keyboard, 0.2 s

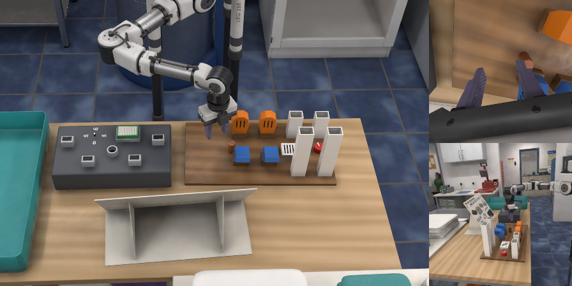R 47 1433 1276, 0 100 0, 88 0 48, 46. Base. Camera 1541, 2 76 65, 100 -3 0

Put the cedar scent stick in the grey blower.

> d27 f9 e6
